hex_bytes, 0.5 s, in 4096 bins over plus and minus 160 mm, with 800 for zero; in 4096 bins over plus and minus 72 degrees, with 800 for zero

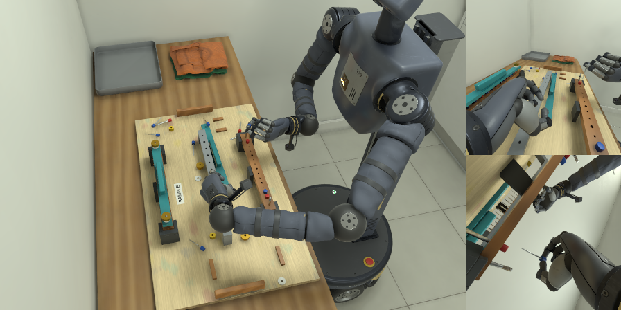R 56 966 998, -93 -21 30, -26 -18 -95, 0, tips 17 35 106, 19 56 108, 7 45 63, -10 43 56, -22 42 51. L -5 1032 807, 36 70 61, 69 23 -68, 8, tips 18 -30 106, 18 -64 108, 7 -43 74, -10 -41 66, -21 -40 59. Base. Camera 1143, 1 75 67, 100 -1 0

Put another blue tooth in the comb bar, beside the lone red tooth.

93E7DB7907F57F57FFFFF8037AA8347F384B82580080C7F3800800800800800800800800800800800800E98800800800800800800800800800800800800800800800800800800
